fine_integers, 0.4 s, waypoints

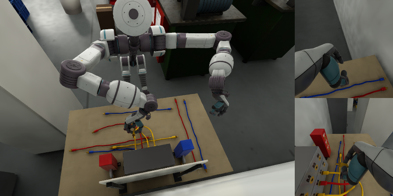R 738 -100 161, 49 -3 -87, -29 -95 -13, 1, tips 24 41 133, 27 71 135, 9 55 79. L 731 475 200, 49 -36 -80, 0 -91 41, 16, tips 24 -32 134, 25 -84 135, 9 -55 93. Base. Camera 1073 -98 1069, -54 13 -83, 19 98 3
73800,-10050,16098,-29483,4856,-7817,107,2405,4126,13298,2707,7053,13540,887,5493,7879,73129,47466,20013,26408,1536,6845,1631,2360,-3243,13362,2546,-8371,13531,866,-5456,9267,0,0,0

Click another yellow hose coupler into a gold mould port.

78361,-5856,15036,-29066,2050,-7366,0,2728,6099,12346,3148,5182,12460,888,5495,7870,73159,47418,20055,26411,1470,6862,1666,2402,-3157,13366,2538,-8358,13528,868,-5444,9263,-16,11,1
